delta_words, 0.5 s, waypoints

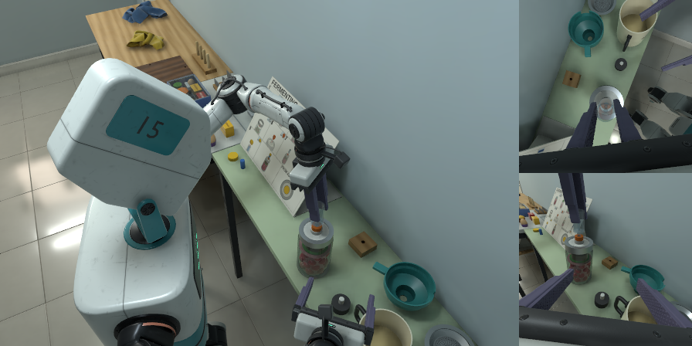R 148 846 469, 31 44 84, 94 0 -34, 128. L 117 784 662, 15 98 -9, -56 0 -83, 33. Base. Camera 1035, -3 70 72, 100 4 0

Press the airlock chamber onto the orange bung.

R right 0 L down 13 tipaway 0 close 10 B500500500
